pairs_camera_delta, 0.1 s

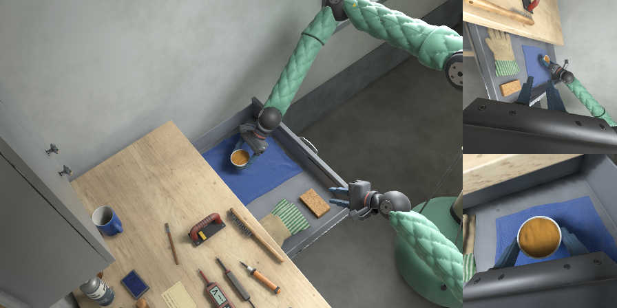R 41 17 1848, -51 74 44, -52 -67 52, 79. L 323 131 1449, -65 -8 76, -9 -98 -18, 26. Camera 2376, -12 -55 -83

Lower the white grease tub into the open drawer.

R: position x=+7 y=+19 z=+31 rotation rx=+0.1 ry=-0.1 rz=+0.1 grip=-8 | L: position x=+0 y=-1 z=+0
